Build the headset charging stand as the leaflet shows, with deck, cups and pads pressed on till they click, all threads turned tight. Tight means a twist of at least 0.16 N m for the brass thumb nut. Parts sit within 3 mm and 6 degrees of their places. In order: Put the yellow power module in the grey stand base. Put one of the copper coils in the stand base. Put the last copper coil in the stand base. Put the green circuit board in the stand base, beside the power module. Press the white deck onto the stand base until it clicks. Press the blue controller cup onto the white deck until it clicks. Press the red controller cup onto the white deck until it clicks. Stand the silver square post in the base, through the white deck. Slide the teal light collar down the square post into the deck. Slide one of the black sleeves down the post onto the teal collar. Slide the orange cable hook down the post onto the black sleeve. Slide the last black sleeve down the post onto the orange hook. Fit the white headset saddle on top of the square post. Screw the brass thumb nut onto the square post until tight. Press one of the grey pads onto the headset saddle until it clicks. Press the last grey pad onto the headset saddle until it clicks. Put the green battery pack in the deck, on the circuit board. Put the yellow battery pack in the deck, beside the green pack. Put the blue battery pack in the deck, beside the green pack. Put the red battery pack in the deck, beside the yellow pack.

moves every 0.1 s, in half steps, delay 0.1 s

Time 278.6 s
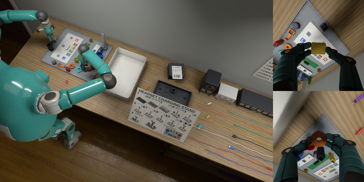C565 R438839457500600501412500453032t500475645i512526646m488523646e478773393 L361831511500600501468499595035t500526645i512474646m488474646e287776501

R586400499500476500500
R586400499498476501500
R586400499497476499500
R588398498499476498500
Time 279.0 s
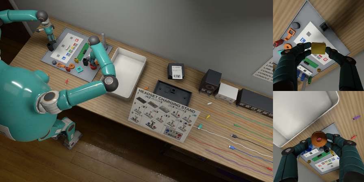C565 R457817457499600501421500438032t500475645i512526646m488523646e480764385 L361831511500600501468499595035t500526645i512474646m488474646e287776501

R588396498500476500500t500507498i500493499
R586400499500476500500t500508497i500492498m500496499
R582404500499478498500t500510497i500491498m500495499e486456508
R574420499499480498500e484452512
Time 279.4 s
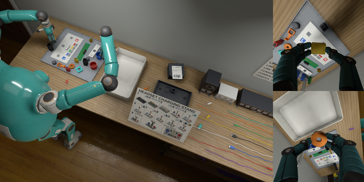C565 R476795456498600501433500425032t500476645i512526646m488523646e478755385 L361831511500600501468499595035t500526645i512474646m488474646e287776501

R554464500499486498500m500494499e490470506
R533506501499490498500 Lt500488497i500511497m500511497
Rt500508498m500495499
R504502500t500505499i500494499m500497499
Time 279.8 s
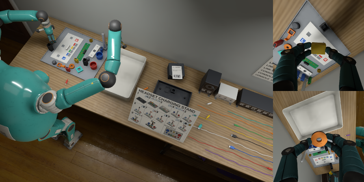C565 R486789456499600500441500419032t500476645i512526646m488523646e477752386 L361831511500600501468499595035t500526645i512474646m488474646e287776501

hold
hold
Rt500506498
Le499476498
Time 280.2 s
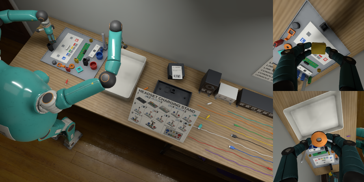C565 R486788456499600501441500419032t500475645i512526646m488523646e477752386 L361831511500600501468499595035t500526645i512474646m488474646e287776501

Le501456497
Le501450497
Le503456498
Le502460496
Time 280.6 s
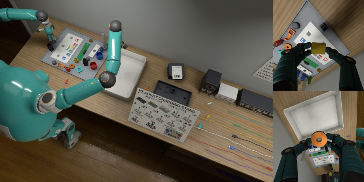C565 R486789456499600500441500419032t500475645i512526647m488523646e477752386 L361831511500600501468499595035t500526645i512474646m488474646e288767501

L501496502e506456494
Le508454493
Le508460493
hold
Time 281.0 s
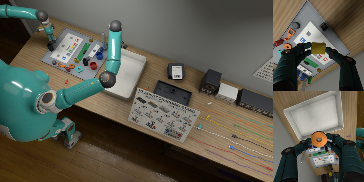C565 R486789456499600501441500419032t500475645i512526647m488523646e477752386 L361831511500600500468500595035t500526645i512474646m488474646e289758500

hold
hold
hold
hold
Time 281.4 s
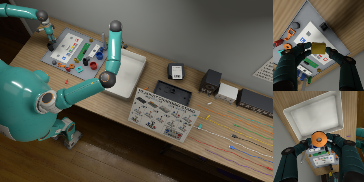C565 R486789456499600501441500419032t500475645i512526647m488523646e477752386 L361831511500600500468500595035t500526645i512474646m488474646e290757499

R500500500
Re497486495
Re493472492
Re492472495
Re490470492
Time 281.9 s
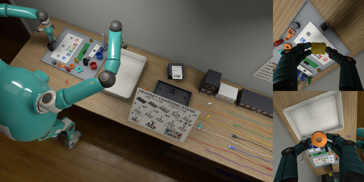C565 R486789456499600501441500419032t500475645i512526647m488523646e476747385 L361831511500600500468500595035t500526645i512474646m488474646e290757500

Re490470495
hold
hold
R500500500
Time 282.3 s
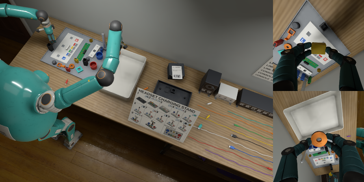C565 R486789456499600501441500419032t500475645i512526647m488523646e475744384 L361831511500600500468500595035t500526645i512474646m488474646e290757500

hold
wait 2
B501498498
B502494495
B504491492
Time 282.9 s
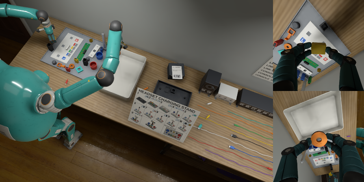C565 R487788455499600501441500420032t500475645i512526647m488523646e476744383 L363831511500600500468500595035t500526645i512474646m488474646e291757500

B506488490
B507486488
B508483486
B509481483
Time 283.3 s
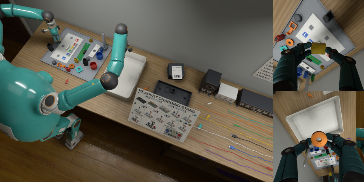C565 R497789449499600501438500422032t500475645i512526647m488523646e482744378 L374831510500600500472500596035t500526645i512474646m488474646e302757501

B510478480
Ri500493498 B511475478
B512472476
B513471475
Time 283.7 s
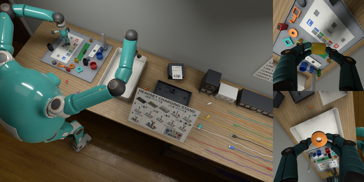C565 R513789438499600501433500426032t500475645i512526646m488523646e493744367 L394831506500600500478500598035t500526645i512474646m488474646e322757502

B514469473
B515468472
B516465470
L500500500 B516464468
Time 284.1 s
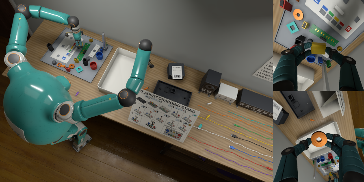C565 R532789421500600501427500432032t500475645i512526646m488523646e507744353 L420831500500600500487500599035t500526645i512474646m488474646e348757501

B517462467
B517461466
B517461466
B518460465
